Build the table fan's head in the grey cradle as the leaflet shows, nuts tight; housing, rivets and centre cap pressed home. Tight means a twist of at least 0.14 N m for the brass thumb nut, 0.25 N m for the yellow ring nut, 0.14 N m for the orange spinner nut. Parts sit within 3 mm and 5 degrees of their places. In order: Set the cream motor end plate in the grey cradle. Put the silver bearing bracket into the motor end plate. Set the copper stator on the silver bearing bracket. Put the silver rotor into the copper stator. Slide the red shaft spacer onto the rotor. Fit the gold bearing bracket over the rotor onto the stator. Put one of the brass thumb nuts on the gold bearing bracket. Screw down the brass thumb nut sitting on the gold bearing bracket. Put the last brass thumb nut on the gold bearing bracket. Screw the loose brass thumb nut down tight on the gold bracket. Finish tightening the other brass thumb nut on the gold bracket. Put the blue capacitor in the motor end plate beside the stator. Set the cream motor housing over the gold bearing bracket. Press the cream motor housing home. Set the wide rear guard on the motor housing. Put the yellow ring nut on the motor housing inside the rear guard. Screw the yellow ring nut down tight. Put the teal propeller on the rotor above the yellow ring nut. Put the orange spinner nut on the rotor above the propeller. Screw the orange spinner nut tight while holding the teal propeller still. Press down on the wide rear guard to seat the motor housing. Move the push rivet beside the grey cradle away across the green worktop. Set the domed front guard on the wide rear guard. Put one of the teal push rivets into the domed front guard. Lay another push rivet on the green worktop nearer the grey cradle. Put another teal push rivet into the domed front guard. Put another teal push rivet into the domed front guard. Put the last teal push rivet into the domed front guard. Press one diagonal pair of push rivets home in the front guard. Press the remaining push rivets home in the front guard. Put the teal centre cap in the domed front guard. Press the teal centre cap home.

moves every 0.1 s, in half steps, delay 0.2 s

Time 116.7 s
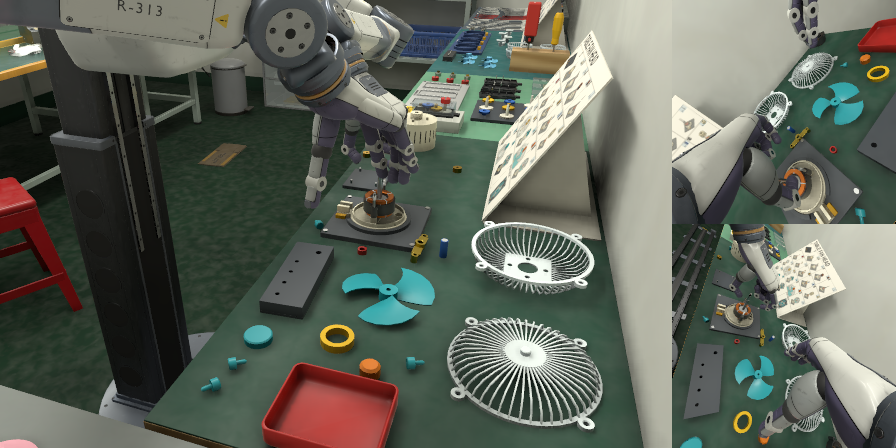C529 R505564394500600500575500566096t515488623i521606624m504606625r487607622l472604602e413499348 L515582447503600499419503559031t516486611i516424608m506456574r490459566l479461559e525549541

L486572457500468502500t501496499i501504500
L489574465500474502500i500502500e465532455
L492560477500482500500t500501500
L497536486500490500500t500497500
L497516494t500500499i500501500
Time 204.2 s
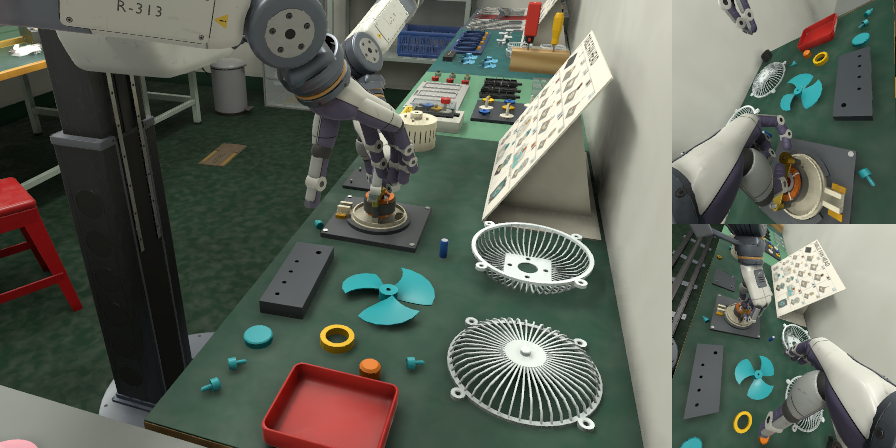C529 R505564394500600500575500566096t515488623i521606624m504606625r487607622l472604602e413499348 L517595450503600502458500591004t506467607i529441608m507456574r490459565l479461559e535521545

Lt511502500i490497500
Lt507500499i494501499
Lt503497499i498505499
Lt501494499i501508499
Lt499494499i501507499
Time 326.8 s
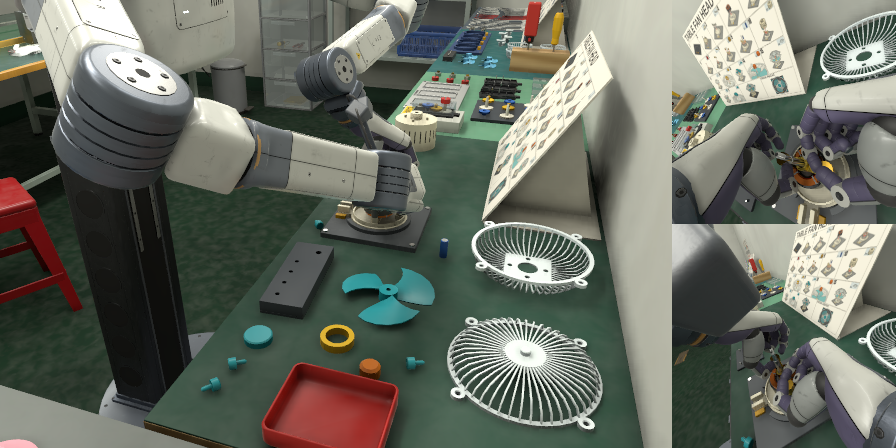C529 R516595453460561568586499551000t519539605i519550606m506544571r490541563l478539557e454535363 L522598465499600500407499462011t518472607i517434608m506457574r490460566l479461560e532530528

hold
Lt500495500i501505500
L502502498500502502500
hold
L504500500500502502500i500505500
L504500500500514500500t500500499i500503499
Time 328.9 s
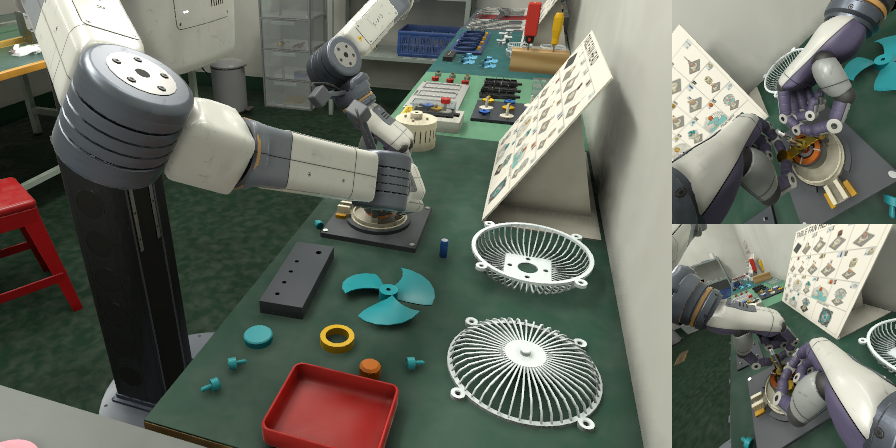C529 R516595453460561568586499551000t520539605i519550606m506544571r490541563l478539557e454535363 L522598465500600500409500541004t518467607i518440608m506457564r490460558l479460552e536517544

L504502500500538500500
L504502500500534502500
L504502500500522502500r500498499
hold
hold
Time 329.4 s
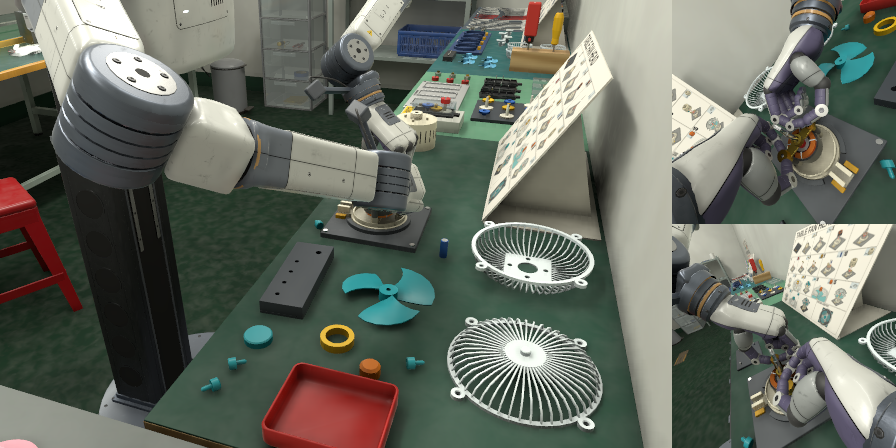C529 R516595453460561568586499551000t520539605i520550606m506544571r490541563l478539557e454535363 L522598465500600500427500568005t519467607i518440608m506455563r490459557l478458551e536512550

hold
Lt499489495i502511494
Lt501500500i500501500
Lt500502500i500498500
Lt500505500i499496500
Lt500505501i500495500
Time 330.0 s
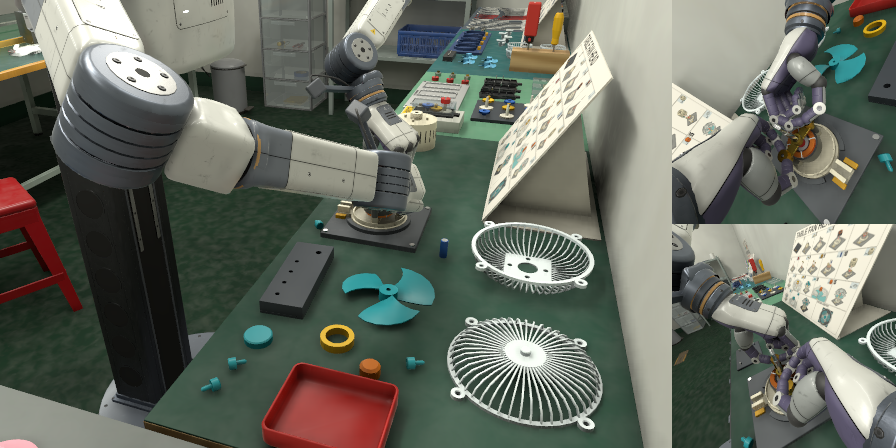C529 R516595453460562568586499551000t520539605i520550606m506544571r490541563l478539557e454535363 L522598465499600500429499571005t520467607i518440608m506455563r490457556l478458551e536511551

Lt500503500
Lt499500500i500497500m500501504r500502503l501502502
Lt498499499m500501506r500503504l501502503
Li500500499r500502506l501502506
Lm500500506l500501505
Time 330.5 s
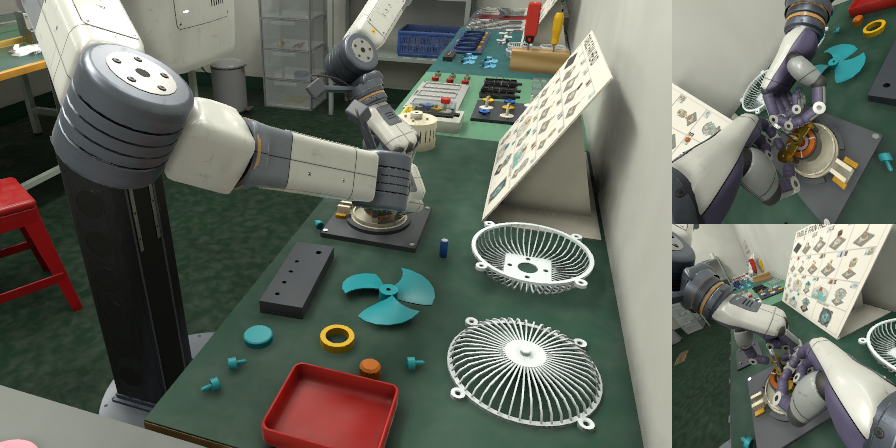C529 R516595453460562568586499551000t520539605i520550606m506544571r490541563l478539557e454535363 L522598465499600500429499571012t520472607i518435609m506455563r490457556l478459551e536511551

Lt499500500m500500506r500500502l500501503
Lr500500502l500500502
Lr500500502l500500502
hold
Lr500500502
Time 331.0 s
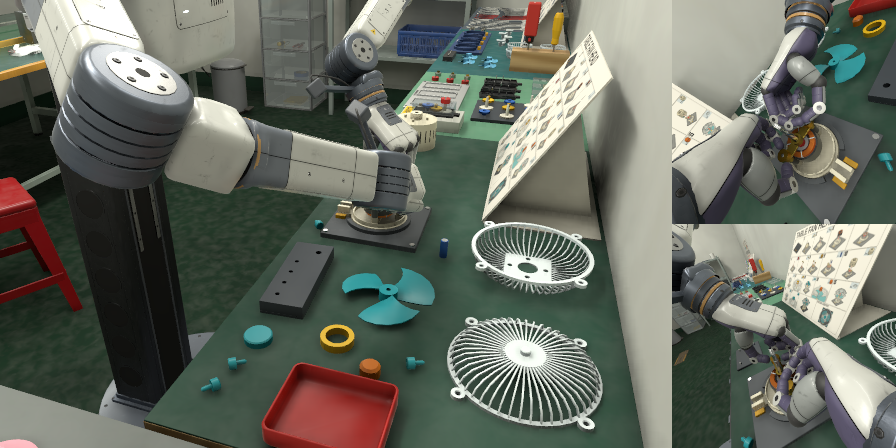C529 R516595453460562568586499551000t520539605i520550606m506544571r490541563l478539557e454535363 L522598465499600500429499571011t518472606i518434608m506456573r490460562l479461557e536511551

L502502498500496500500r500500502
L502502498500468500500e502514478
L502502498500436500500
L502502498500420500500e498544442
L502502498502416500500
L502502498502414500500
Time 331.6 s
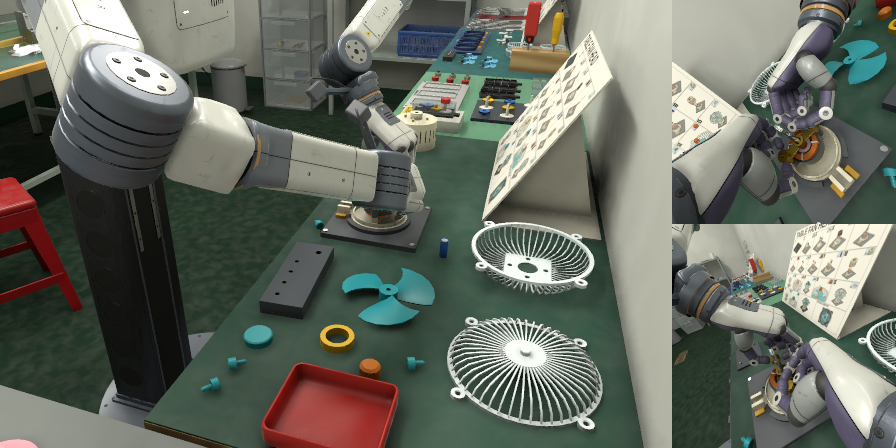C529 R516595453460562568586499551000t520539605i520550606m506544571r490541563l478539557e454535363 L522598465499600500416500554011t518472607i518434608m506456574r490460566l478461559e536515547

L502502498502414500500e488548439
L502502498502416500500
L502500498502422500500
L498502500500448500500
L496502500500478498500
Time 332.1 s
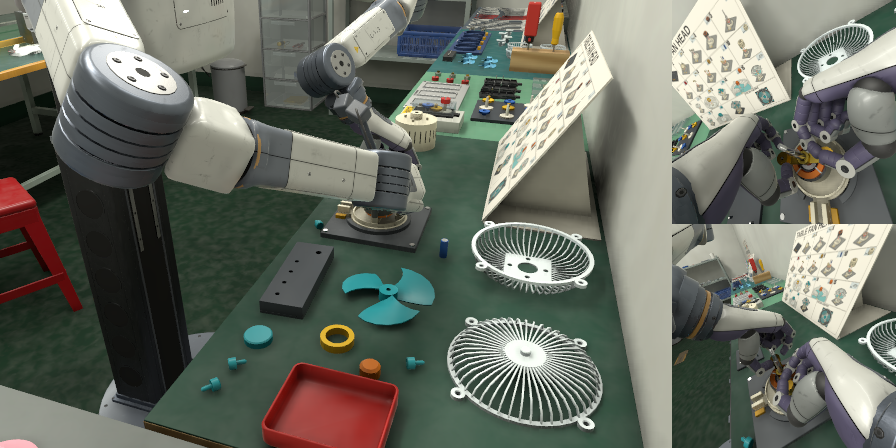C529 R516595453460562568586499551000t520539605i520550606m506544571r490541563l478539557e454535364 L522598465499600500401499484012t517472607i518434608m506456574r490460566l478461559e534527532

hold
hold
hold
Lt500495500i500505500
L502502500
Li500505500
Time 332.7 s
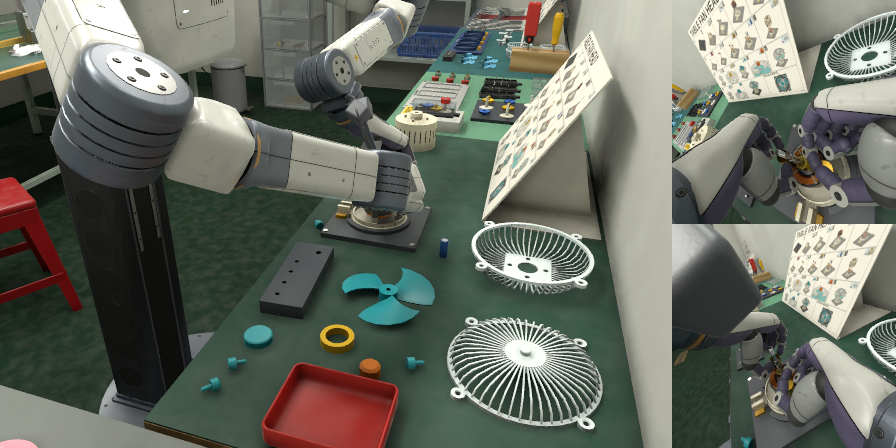C529 R516595453460562568586499551000t520539605i520550606m506544571r490541563l478539557e454535364 L521598465500600500408500461012t517472607i518434608m506456574r490460566l478461559e532532528

Lt500502500i501505500
L504502500500512502500t500499498i500503498e507484505
L502502502500524502500t501491495i502510494m500500498r500500498l501500498
L502500502500530500500t502482491i503515490m500500497r500500497
L502500500500530500500t502481490i504517489m500500497l501499497
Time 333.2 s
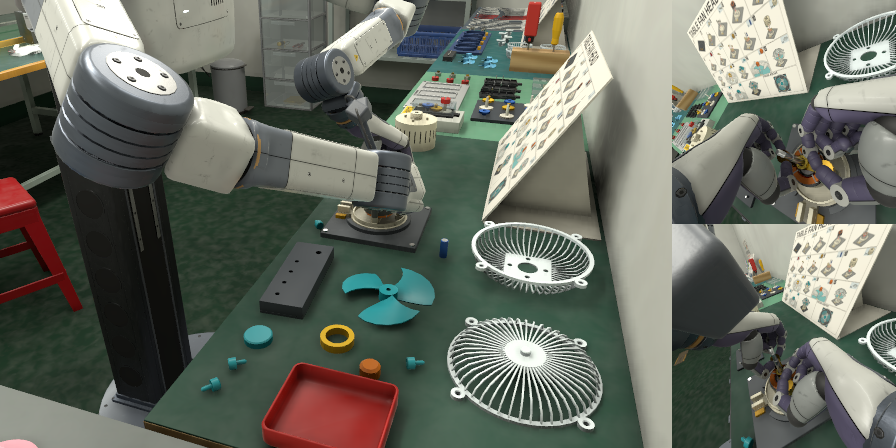C529 R516595453460561568586499551000t520539605i520550606m506544571r490541563l478539557e454535363 L522598465500600500407500464006t517470607i518440608m506456574r490460566l478461559e532531529

L502500500500530500500t502480490i504519489m500500497r500500497
L504500500500532500500i503519488m500500497r500500497l500500498
L504502502500532500500t500481489m500500497l500500498
L504502500500530500500i504520487m500500497r500500497l500500498
L504502500500530500500e506478518
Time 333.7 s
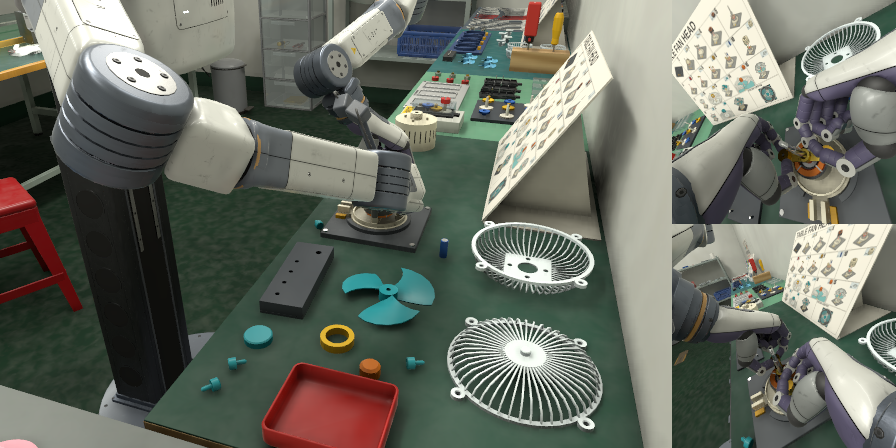C529 R516595453460562568586499551000t520539605i520550606m506544571r490541563l478539557e454535363 L522598466500600500401500490004t520467607i518440608m507456569r490460562l479460556e534526533

L504502500500530500500m500500497r500499497l500499498
L504502500500532502500
L504502500500532502500
L504502498500532500500t499481488i504520486m500499498r499499498l500499498
L504502498500530500500e502482520
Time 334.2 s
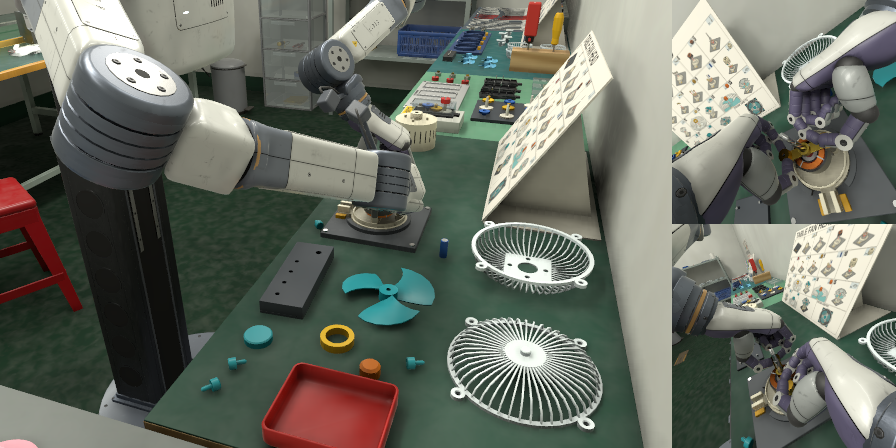C529 R516595453460561568586499551000t520539605i520550606m506544571r490541563l478539557e454535363 L522597466500600500401500517004t521467607i519440609m507456565r490459558l479459553e535521539

L504502498500530500500
L504502500500530500500t498481488r500498499
L504502500500520500500
hold
hold
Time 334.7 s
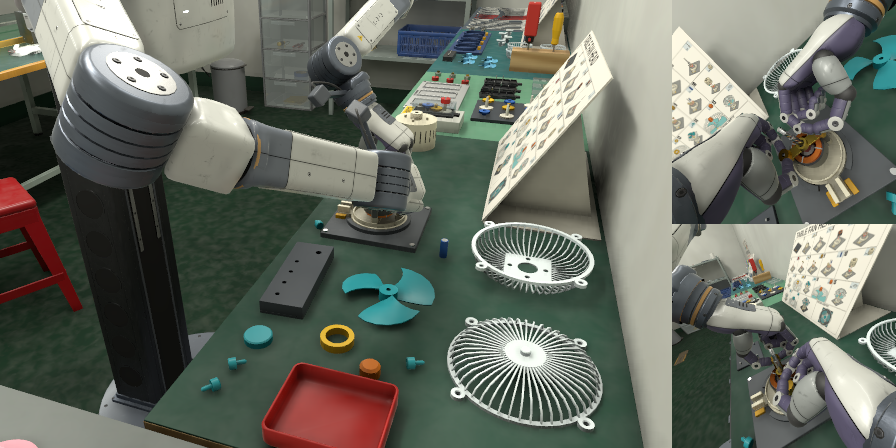C529 R516595453460562568586499551000t520539605i520550606m506544571r490541563l478539557e454535363 L522597466500600500409500542004t521467607i518440608m507455563r490458556l478458551e536517544

Lt498485492i503516490
Lt499495497i501506497
Lt500501500i500499500
Lt500504501i498497500
Lt500506501i499494500
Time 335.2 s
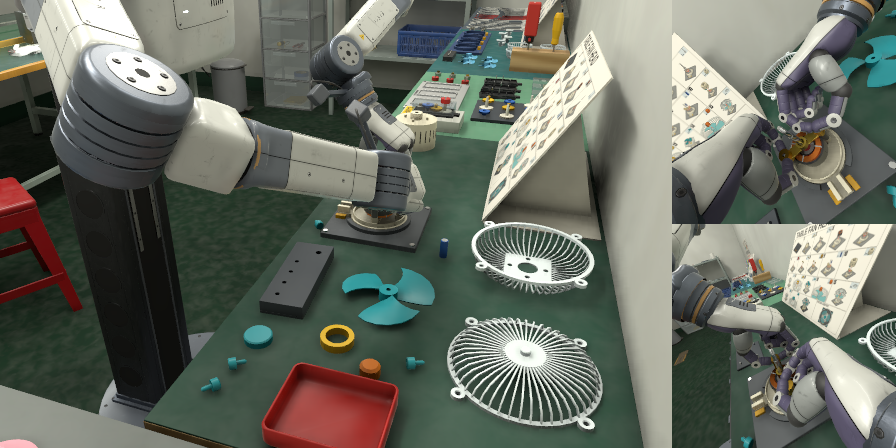C529 R516595453460562568586499551000t520539605i520550606m506544571r490541563l478539557e454535363 L522597466500600500411500545004t521467607i519440609m507455563r490457556l478458551e536516545

Lt498506501i499494499m500501505r500502504l500501504
L502502498t497502499m500502507r500501503l500501503
Lt497499499i500499500m500502508r500502507l501502506
Lm500500506r500501504l500501503
Li500501500r500500504l500500503
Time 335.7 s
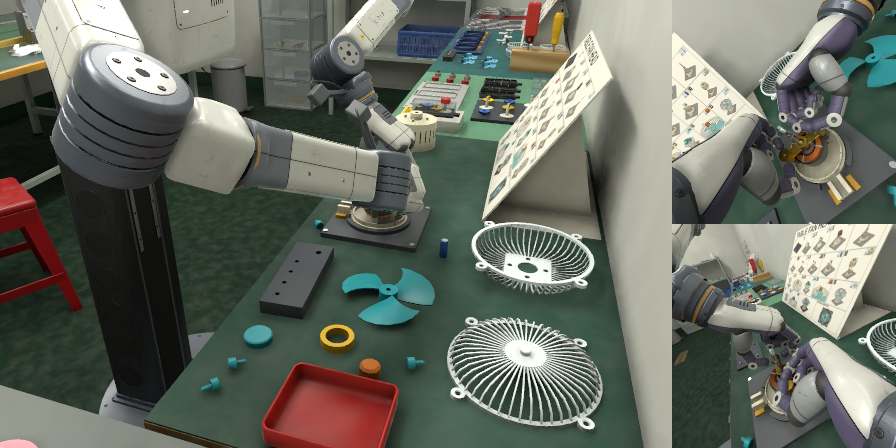C529 R516595453460562568586499551000t520539605i520550606m506544571r490541563l478539557e454535363 L522598466500600500411500545013t519474608i517434608m507456567r490458559l478459553e536516545

Lm500499502r500500502l500500502
Lr500500502
Lm500500501r500500502
Lr500500502l501500501
Lr500501501
Lr500501501
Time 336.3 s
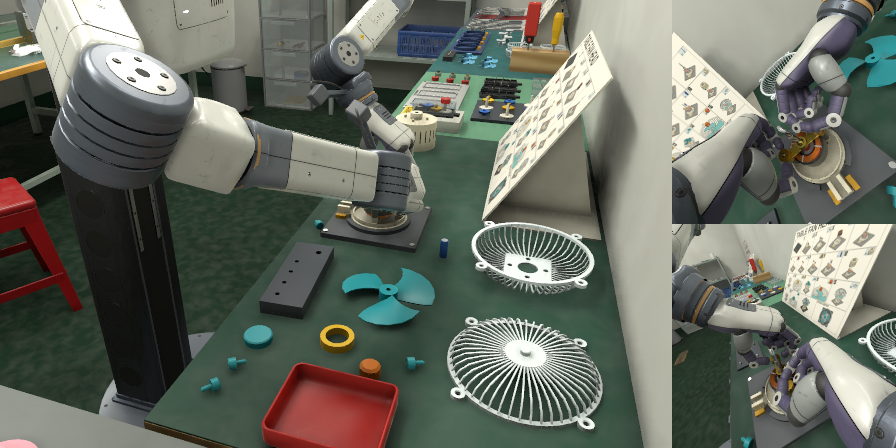C529 R516595453460562568586499551000t520539605i520550606m506544571r490541563l478539557e454535363 L522598466500600500411500545011t518472607i517434608m507456574r490459565l478460558e536517545

L502502498500482502500l500500501e501504486
L502502498500452502500
L502502498500428500500e495540448
L502502498500418500500
L502502498502418500500e486548441
L502502500502418500500
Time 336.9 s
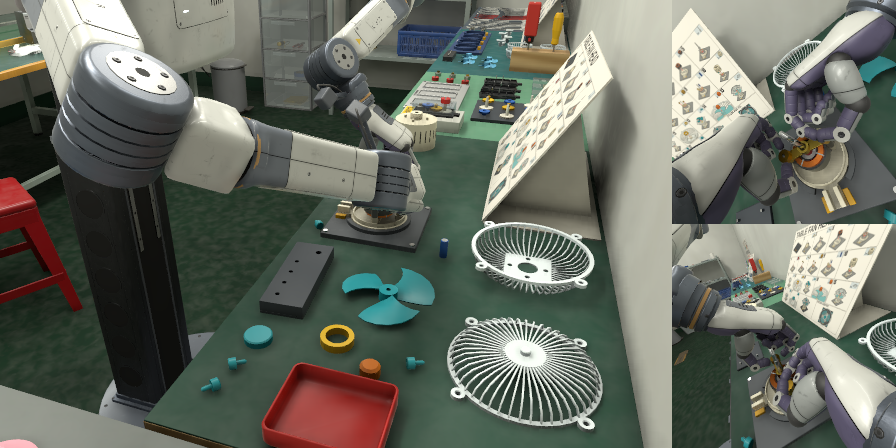C529 R516595453460562568586499551000t520539605i520550606m506544571r490541563l478539557e454535363 L522598466499600499402500519011t518472607i517434608m507456574r490460566l479461560e535521539

L502500498502434500500
L498502496
L498502496502490500500
hold
hold
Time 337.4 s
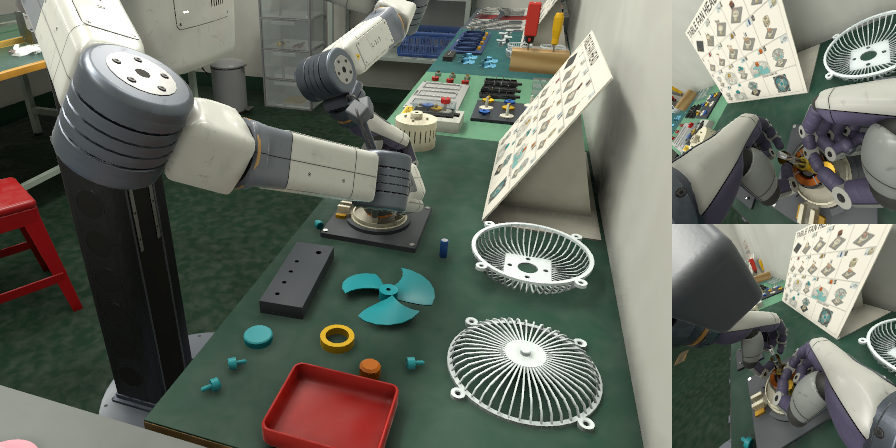C529 R516595453460561568586499551000t520539605i520550606m506544571r490541563l478539557e454535363 L522598466500600500408500462011t517472607i517434608m507456574r490460566l479460560e532531529

Lt500495500i501505500
L500502498
L500502498498500500500i501505500
L502502498498502500500t500502500i500505500e502492500
L504502500500512500500t500500498i500504498
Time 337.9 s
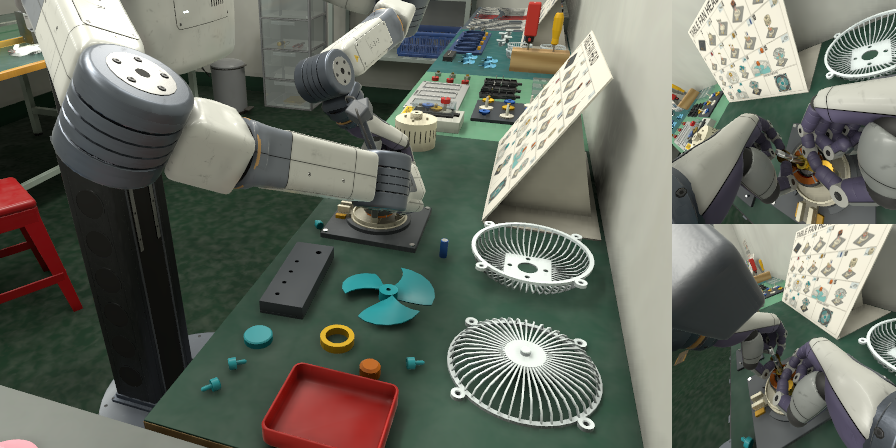C529 R516595453460562568586499551000t520539605i520550606m506544571r490541563l478539557e454535363 L521598465500600500408500461006t517468607i518438608m507456574r490460566l479460560e532532528

L502502500500524500500t501491495i502510494m500500498r500500498l500500498
L502502502500530500500t502483491i504516489m500500497r500500497
L502500500500530502500t502482491i504517489m500500497l501500497
L502500500500530500500t501481490i504519488m500500497r500500497
L502500502500532500500m500500497r500500497l501499498
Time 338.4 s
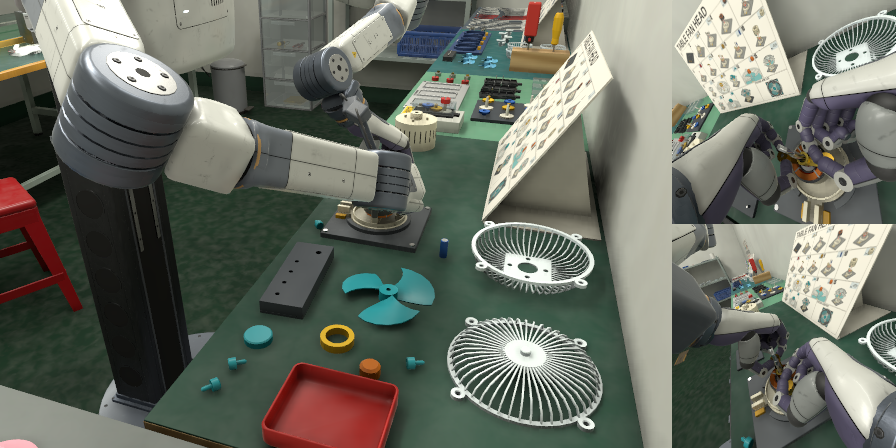C529 R516595453460561568586499551000t520539605i520550606m506544571r490541563l478539557e454535363 L521598466500600499403500476004t519468606i518440608m507456572r490460564l478460558e533529530

L502502500500532500500t500481489i504520487m500500497l501500498e508476519
L504502500500530500500m500500497r500500497l500500498
L504500500500530500500
L504500498500532500500i504520486m500500497r500499497l500500498
L504500498500532500500
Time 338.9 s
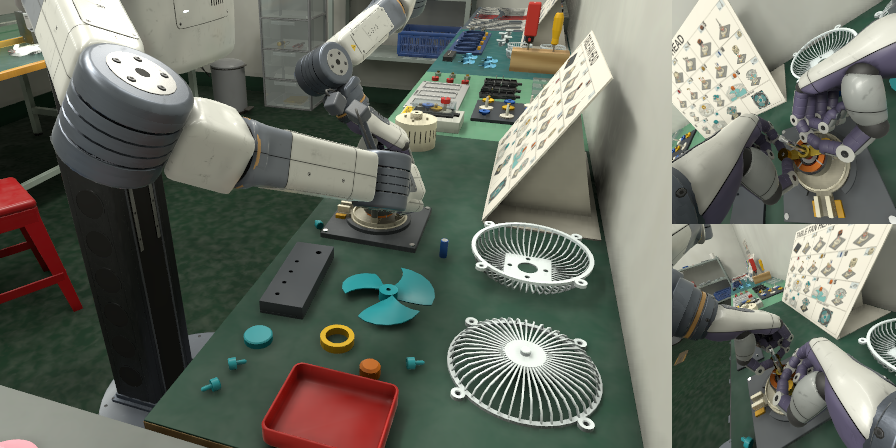C529 R516595453460562568586499551000t520539605i520550606m506544571r490541563l478539557e454535363 L521598466500600499400500503003t521467606i519440608m507456567r490460560l479460555e535524535

L504500498500532500500t498482489m500500497r500499498l500499498
L504500498500532500500e504478522
L504500498500532500500
L504500498500532500500t497482489m500499499r499499499l500499499
L504500498500528500500
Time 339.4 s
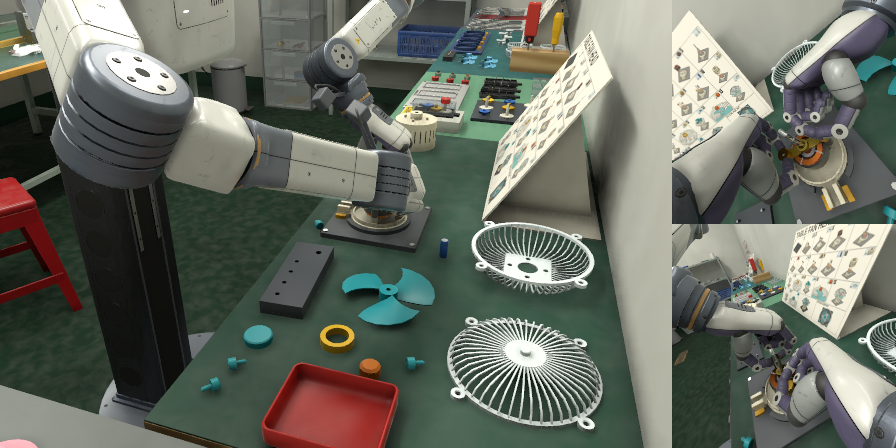C529 R516595453460562568586499551000t520539605i520550606m506544571r490541563l478539557e454535363 L522598466500600500405500530003t522466606i518440608m507456564r490459557l478459552e536520541

L504500496500520500500
L502500496r500499499
hold
hold
L502502498
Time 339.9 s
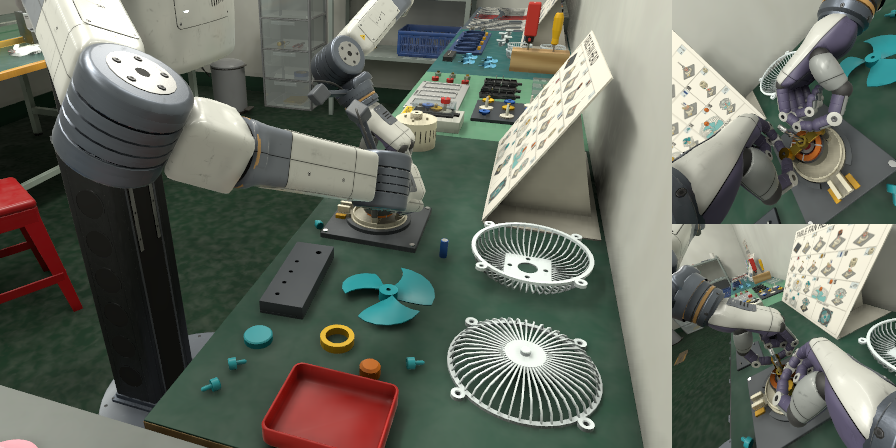C529 R516595453460562568586499551000t520538605i520550606m506544571r490541563l478539557e454535363 L522598466499600500411499545003t521466606i518441608m507455563r490458556l478458551e536516546

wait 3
Lt498489494i503513492
Lt500498499i501503499
Lt500502500i499499500
Lt501504501i498497500
Lt500506501i499494500m500500502r500501501l500501501
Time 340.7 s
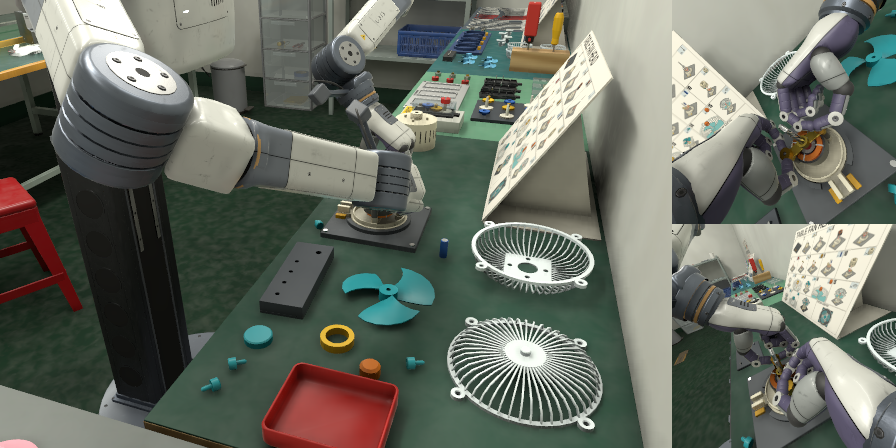C529 R516595453460562568586499551000t520538605i520550606m506544571r490541563l478539557e454535363 L523598466500600500411500546004t520467606i521440608m507455563r490458556l478458551e536516546

Lt498506501i499494499m500501506r500503503l500502504
Lt497502499r500502506l500501503
Lt497499499i499499499m500500506l501502503
Li500501500m500500506r500500503l501501504
Lr500500502l501501504
